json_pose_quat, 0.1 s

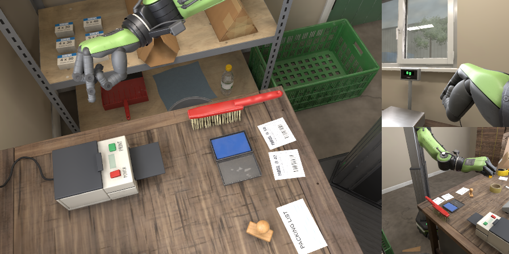R 448 -710 1130, 78 14 -61, 54 -63 56, 0, tips 21 44 80, 17 48 125, 6 44 74, -10 40 66. Camera 657 -357 1642, -41 -27 -87, -51 86 -3
{"arm": {"position": [0.448, -0.710, 1.130], "rotation": [0.131, 0.797, 0.411, 0.423], "gripper": 0.000, "thumb": [0.021, 0.044, 0.080], "index": [0.017, 0.048, 0.125], "middle": [0.006, 0.044, 0.074], "ring": [-0.010, 0.040, 0.066]}}

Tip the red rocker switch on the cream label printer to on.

{"arm": {"position": [0.448, -0.711, 1.124], "rotation": [0.131, 0.797, 0.410, 0.422], "index": [0.018, 0.048, 0.125], "ring": [-0.010, 0.040, 0.067]}}
